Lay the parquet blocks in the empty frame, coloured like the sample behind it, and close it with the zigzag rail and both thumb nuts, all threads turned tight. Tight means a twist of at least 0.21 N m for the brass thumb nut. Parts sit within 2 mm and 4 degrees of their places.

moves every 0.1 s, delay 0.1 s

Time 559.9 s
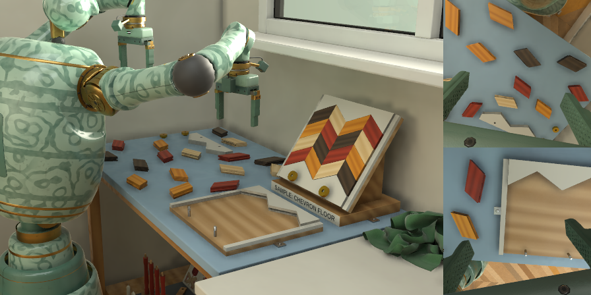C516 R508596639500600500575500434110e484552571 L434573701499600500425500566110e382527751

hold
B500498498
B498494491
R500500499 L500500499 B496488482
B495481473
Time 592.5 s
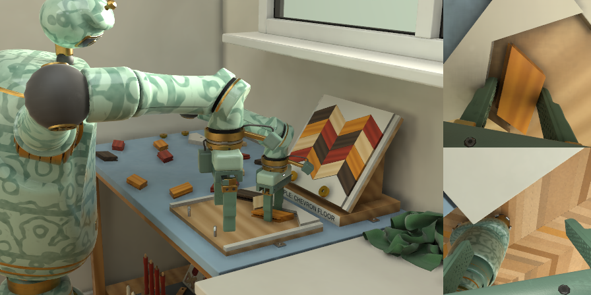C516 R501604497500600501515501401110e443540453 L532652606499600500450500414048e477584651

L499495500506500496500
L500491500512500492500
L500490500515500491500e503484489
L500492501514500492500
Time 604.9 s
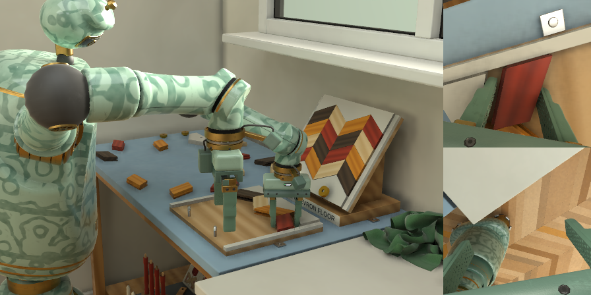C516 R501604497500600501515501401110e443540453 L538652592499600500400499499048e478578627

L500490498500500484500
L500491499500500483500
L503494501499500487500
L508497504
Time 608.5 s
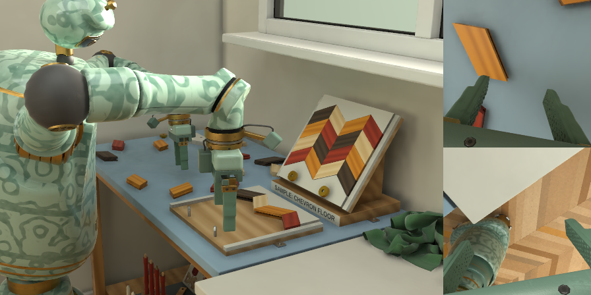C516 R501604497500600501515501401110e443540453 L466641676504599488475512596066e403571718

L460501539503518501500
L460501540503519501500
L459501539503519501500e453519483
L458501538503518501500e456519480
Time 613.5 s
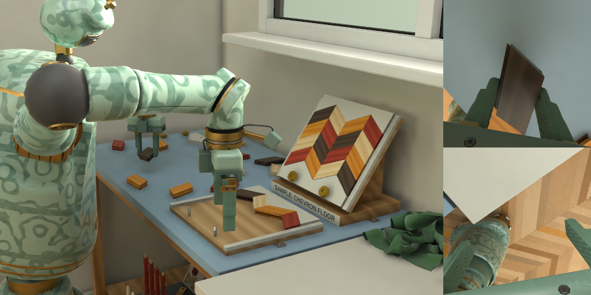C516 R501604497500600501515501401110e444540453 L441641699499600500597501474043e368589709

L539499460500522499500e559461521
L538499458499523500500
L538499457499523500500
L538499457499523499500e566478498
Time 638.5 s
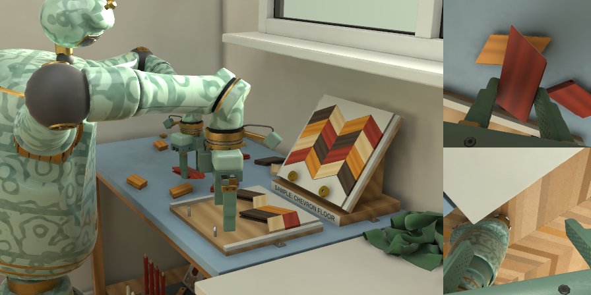C516 R501604497500600500515500401110e444540453 L478641651499600501575501566043e439566708

L529499453500493499500
L529499453499493499500
L529499453499493499500
L529498453499493500500
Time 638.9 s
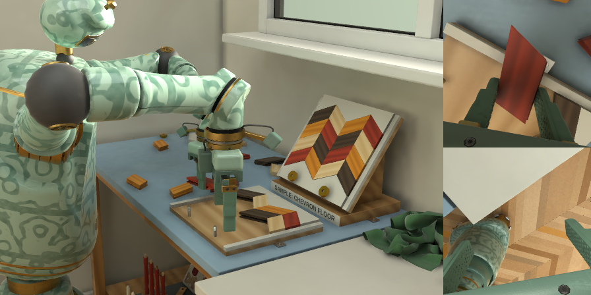C516 R501604497500600500515500401110e444540453 L491641631499600501568500573043e459564691

L529499453500493500500
L529499453500492499500
L529501453499492499500
L528503454499493499500
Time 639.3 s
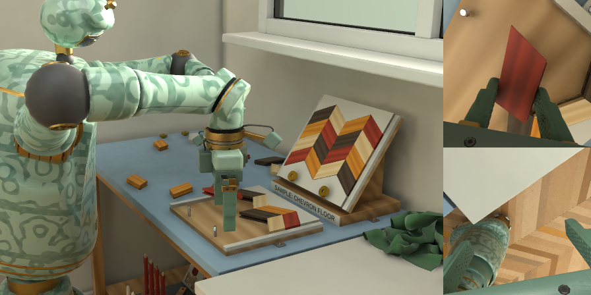C516 R501604497500600501515501401110e444540453 L505641608499600501558500581043e474565666

L524505461500494499500
L518505471500495499500
L511502485
L504500495
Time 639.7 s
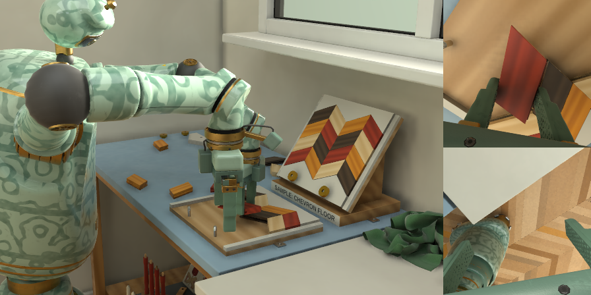C516 R501604497500600501515501401110e444540453 L514643594498600501552500586043e478568652

L501499500499499499500
hold
hold
L499513500
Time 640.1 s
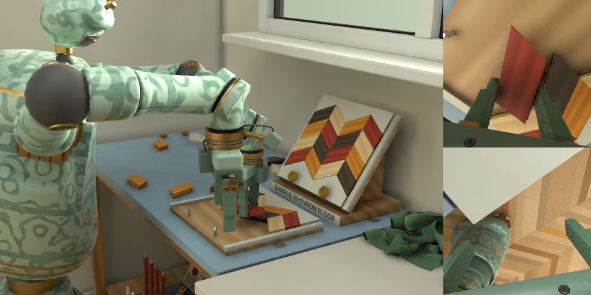C516 R501604497500600501515501401110e444540453 L515643593499600500550500586043e478568651

L498524500
L499520500500500499500
L500511501
L500505502
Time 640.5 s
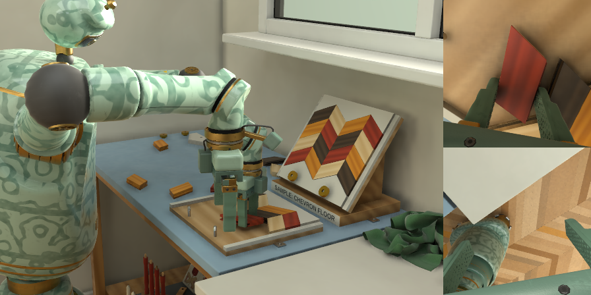C516 R501604497500600501515501401110e444540453 L515651592500600500550500586043e478573651

L500502501500500500510
L500501501500500500505
L498499501501500499500
L492494504507500496500e501485496
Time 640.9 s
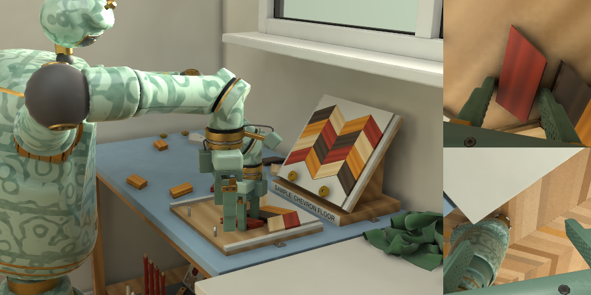C516 R501604497500600501515501401110e444540453 L515652593500600500551500586049e478574651

L488490507512500493500e501476490
L491490505515500492500
L497492503514500493500
L503496506509500496500
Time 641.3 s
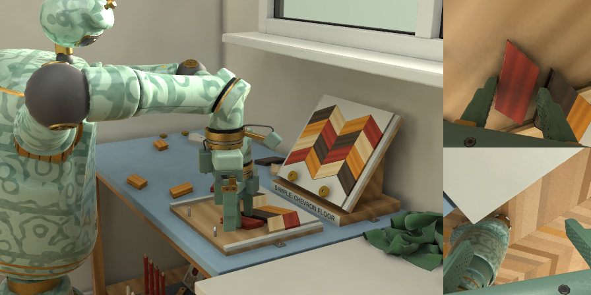C516 R501604497500600501515501401110e444539453 L511649595509598515550482585048e478566647

L506498510
L505499511
L504499508
hold
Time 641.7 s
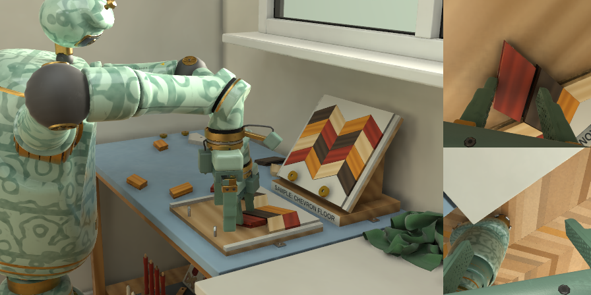C516 R501604497500600501515501401110e444540453 L513648599512597523549474583048e478564645

L500500501
hold
hold
L497491495
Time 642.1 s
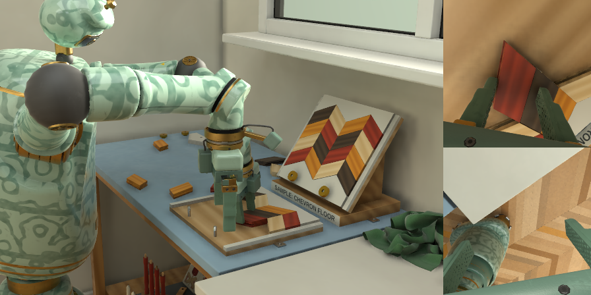C516 R501604497500600501515501401110e444540453 L514648599512597523549474583048e478564646

L494482491
L495476494
L497474502500500500518
L492484521499502500500
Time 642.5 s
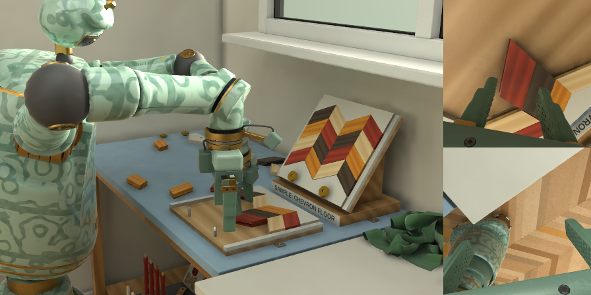C516 R501604497500600501515501401110e444540453 L512640597512597523549474583048e478560645

L485496540498504501500
L482501549498505501500
L481502550499505501500
L481502550499505501500
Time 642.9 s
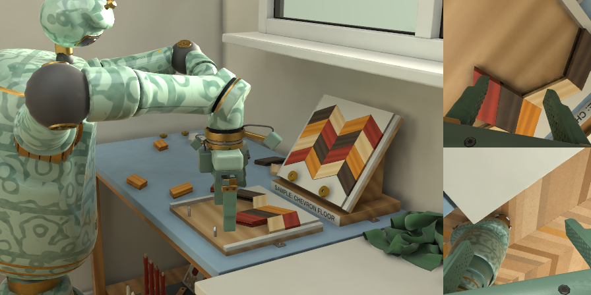C516 R501604497500600501515501401110e444540453 L506638614513597519554477581066e474555662

L481502550499505501500
L481502551499505502500
L481503551499505502500
L481503550499505502500
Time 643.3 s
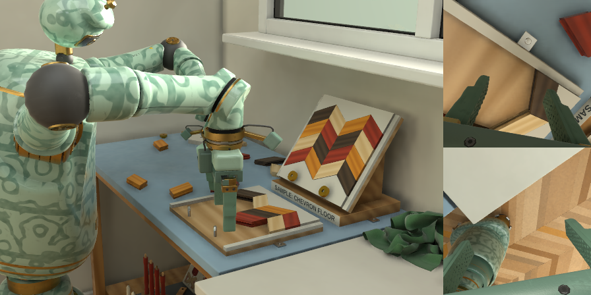C516 R501604497500600501515501401110e444540453 L497639636513598516561480577066e463556685

L481502550499505502500
L481502550499505501500
L481502551500504501500
L481502550500504502500
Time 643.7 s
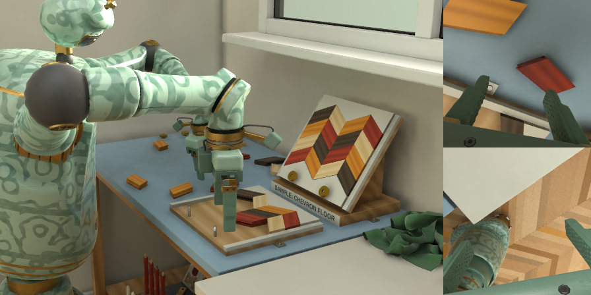C516 R501604497500600501515501401110e444540453 L489640658512599512567483572066e444560704

L481501550499505502500
L480501550499505502500
L480502549499505502500
L481502549499505502500
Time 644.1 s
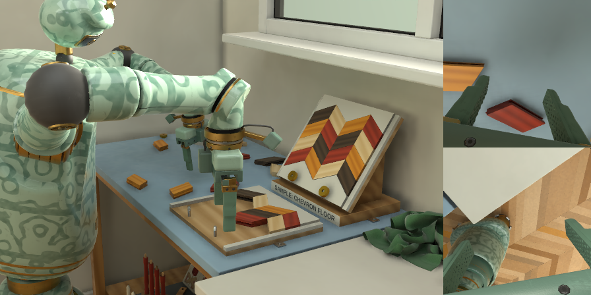C516 R501604497500600501515501401110e444540453 L479641682510599509574487566066e415568716

L481501550500505501500
L481501549500505501500
L480500549499504502500
L480500550499505502500
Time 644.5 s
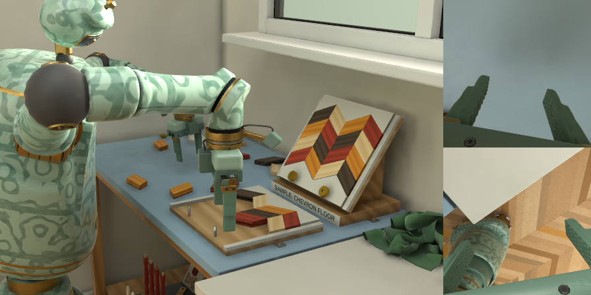C516 R501604497500600501515501401110e444540453 L470641704508599506578489561066e397573718

L481500549499505502500e474509497
L481500549500505502500e479510496
L481499549500505502500
L481499548499505501500
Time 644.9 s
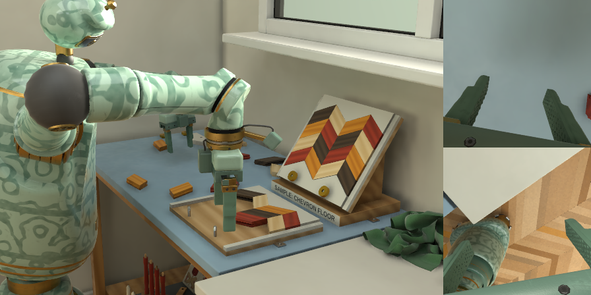C516 R501604497500600501515501401110e443540453 L463641723507600504583492556066e388576717

L480500549500505502500
L481500549500505502500
L482500548500505502500
L482499549500505501500
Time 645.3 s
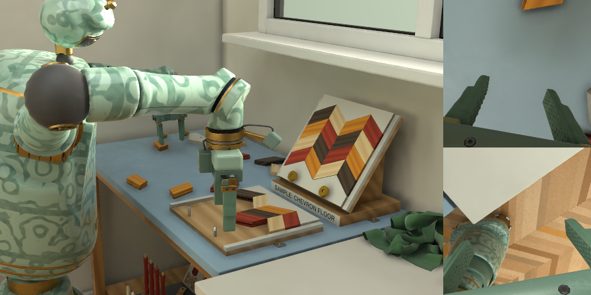C516 R501604497500600501515501401110e443540453 L454641745504600502587495549066e385577716

L482499549500505501500
L482502549500505502500
L483505547500505502500
L486507540500505502500
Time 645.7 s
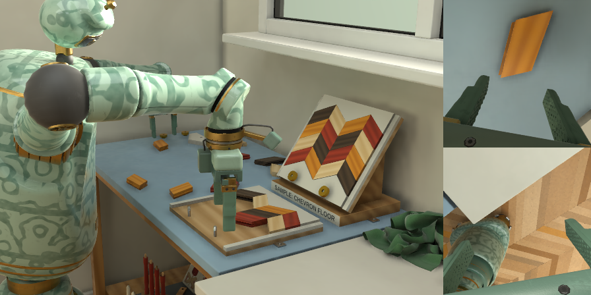C516 R501604497500600501515501401110e443540453 L445642767502600500590498543066e391575717

L490507531501504502500
L495504517501502501500
hold
hold
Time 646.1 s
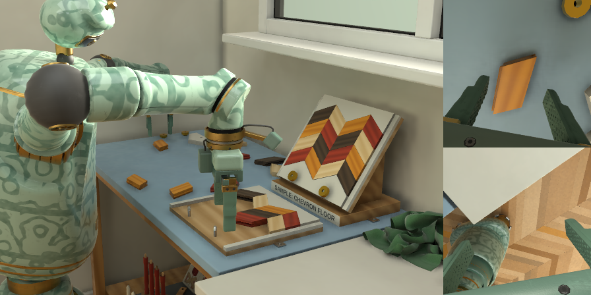C516 R501604497500600501515501401110e444540453 L441644778500600499592500538066e403573718

hold
hold
hold
hold
L501500500
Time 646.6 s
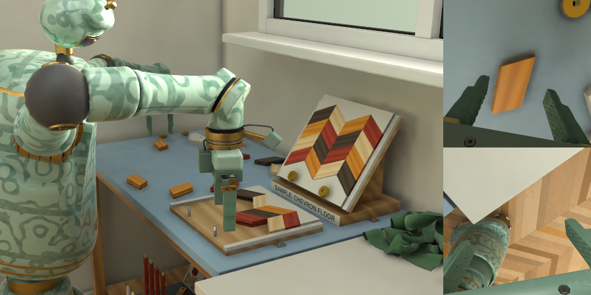C516 R501604497500600501515501401110e444540453 L441644778500600500592500538066e403573718

hold
hold
hold
L500511494
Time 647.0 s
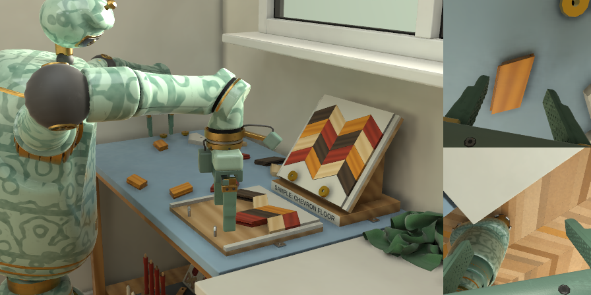C516 R501604497500600501515501401110e444540453 L441645778500600500592500538066e404573718

L501522489
L501522492
L501516496
L501509498
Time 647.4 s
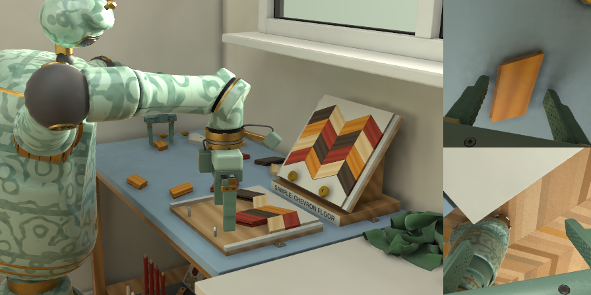C516 R501604497500600501515501401110e444540453 L442653774500600500592500538066e403574718

L500504499
hold
hold
L500499500500500500464
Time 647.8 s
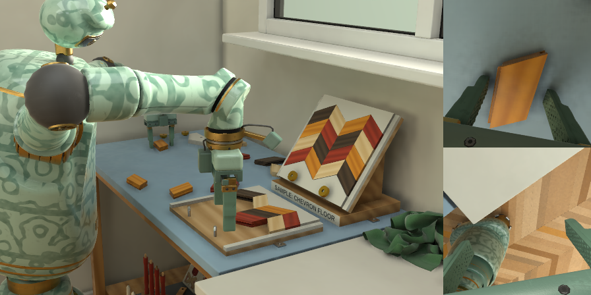C516 R501604497500600501515501401110e444540453 L442655774500600500592500538066e404575718

hold
hold
hold
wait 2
L499487500
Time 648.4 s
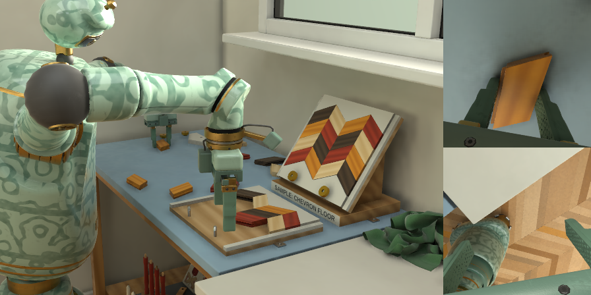C516 R501604497500600501515501401110e444540453 L442655774500600500592500538043e404575718

L500474497500499500500
L505469482500492500500
L511470466500485500500
L515480456500482500500
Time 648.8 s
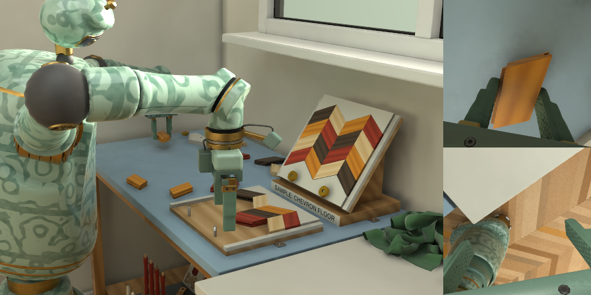C516 R501604497500600501515501401110e444540453 L444644769500600500589500546043e397574718

L517492451499481500500
L518499449498481500500
L518501448498481500500
L518500447499481500500
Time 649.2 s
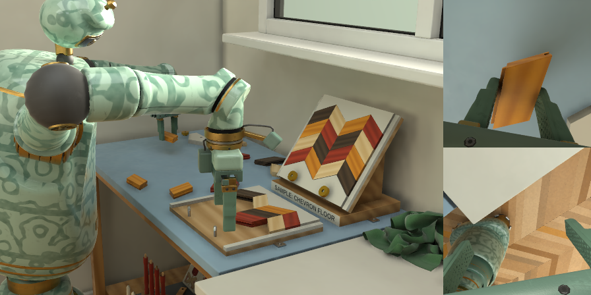C516 R501604497500600501515501401110e444540453 L452641748501600501572499569043e387575717

L519500448499482500500
L519501448498482500500
L519501447498481500500
L518500447499481500500
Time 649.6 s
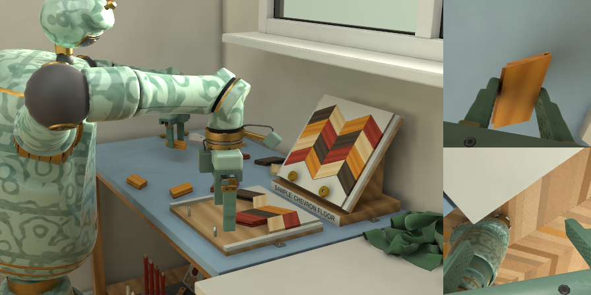C516 R501604497500600501515501401110e444540453 L461641723501600501547499588043e390573717

L518500448499481500500
L518501447499481501500
L518501447499482500500
L518500448499482500500
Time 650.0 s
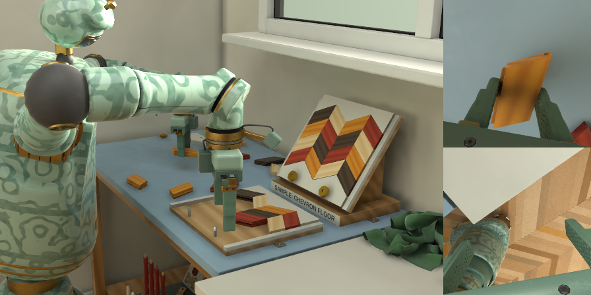C516 R501604497500600501515501401110e444540453 L469641703500600501523499597043e398573718

L518500448499481500500e537493498
L518500448499481500500
L519499448499481500500
L518500448499482500500
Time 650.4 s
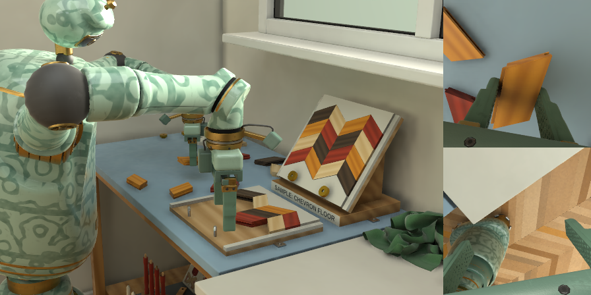C516 R501604497500600501515501401110e444540453 L477641680500600501495499600043e414570717

L518500449499482499500
L518500449499481499500
L518499449499481500500e546491476
L518499449499481500500e546490471
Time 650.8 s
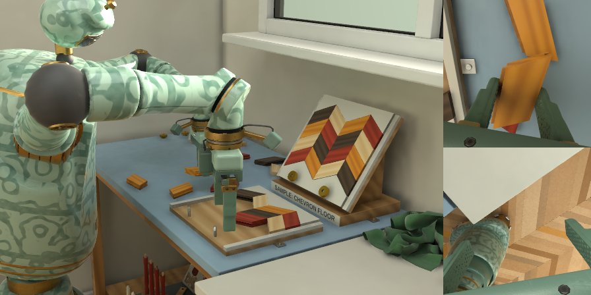C516 R501604497500600500515500401110e444540453 L486641658500600501467499594043e435568710

L518499449499481499500
L518499448499481499500
L518499448499482500500
L518499449499482500500
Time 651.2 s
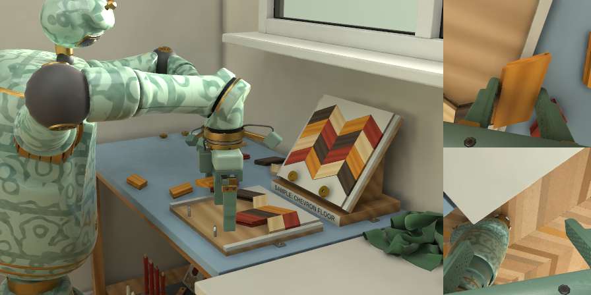C516 R501604497500600500515500401110e444540453 L494641636499600501441499581043e455564696

L518499449499481499500
L518499449499481499500
L518499449499481499500
L518499449499481500500
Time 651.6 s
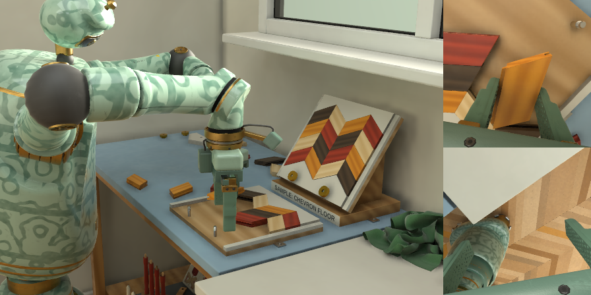C516 R501604497500600500515500401110e444540453 L502641613499600501421499561043e469562676

L519499449499482500500
L518501450499482499500
L517503451499481499500
L515505458499483499500
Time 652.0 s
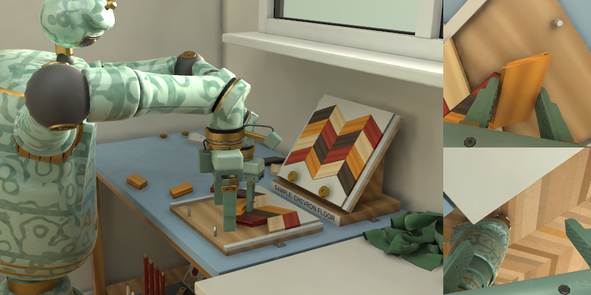C516 R501604497500600500515500401110e444540453 L510641591499600501407499537043e477562653

L512505469499486499500
L507503484499491500500
hold
hold
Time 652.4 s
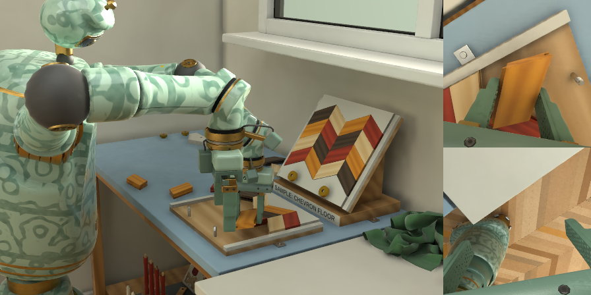C516 R501604497500600501515501401110e444540453 L515643580499600500402499520043e479565638

hold
hold
hold
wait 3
L500512501
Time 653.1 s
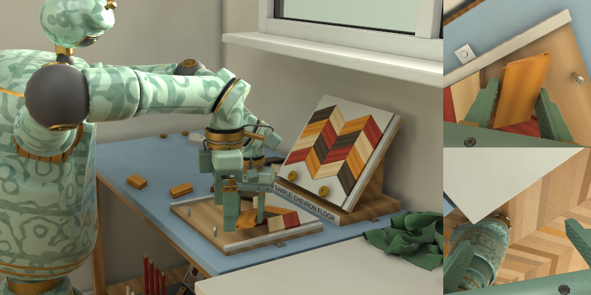C516 R501604497500600501515501401110e444540453 L515643580499600500402499520043e479565638

L500523501500499500500
L499521500
L500512500500499499500
L502505501500495500500
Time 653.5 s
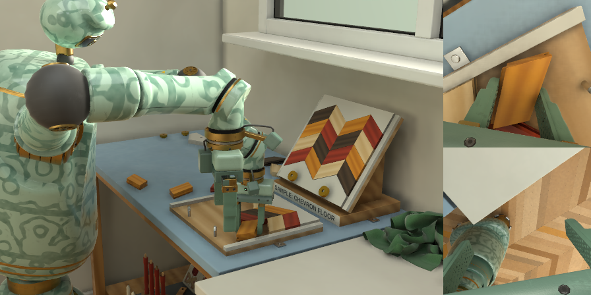C516 R501604497500600501515501401110e444540453 L515651580499600500402499519043e479570637

L505501502500489500500
L506500502500487500500
L506500502500488500500e500496494
L504500501500493500500e499494495
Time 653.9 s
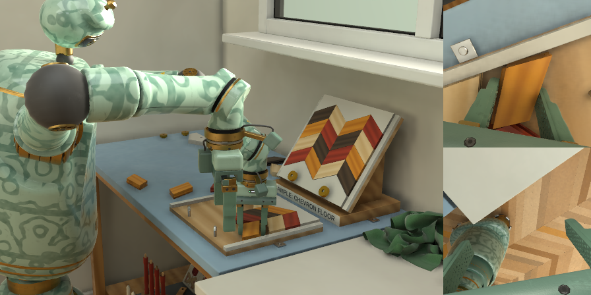C516 R501604497500600501515501401110e444540453 L518652581499600500400499501043e479570635

L501500501500498500510
L500500500500500500505
hold
L499499500
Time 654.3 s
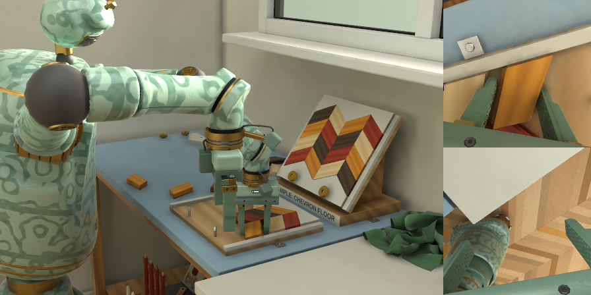C516 R501604497500600501515501401110e444540453 L518652581499600500400499499048e479569635

L499498499500500498500
L499494496500500492500e498474493
L498491494500501486500e492448480
L498491496500501483500e484440467
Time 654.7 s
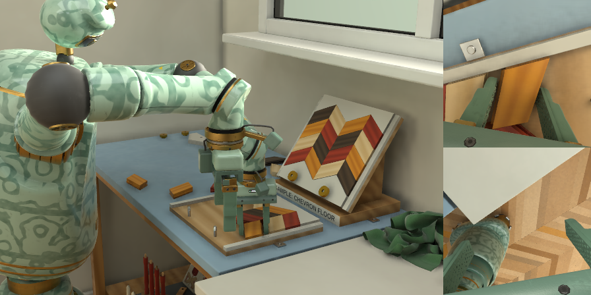C516 R501604497500600501515501401110e444540453 L518651580507600500400507500048e478565634

L501493501500500484500e479449461
L507495505500500491500e488475480
L512498507500500497500e499498502
L512500507e505507511
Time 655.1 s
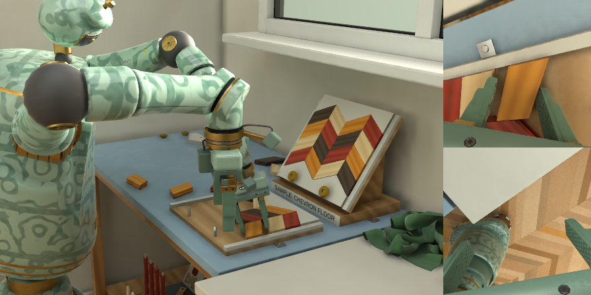C516 R500604497500600501515501401110e444539453 L520648581525597501403525501048e472545621

L509499505e504506511
hold
L500500500
hold
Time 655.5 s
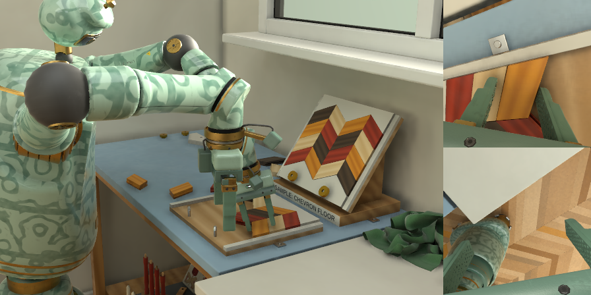C516 R501604497500600501515501401110e444539453 L523648583525597501403525500048e473547625

hold
L494490500
L489481500
L492476500e492479502
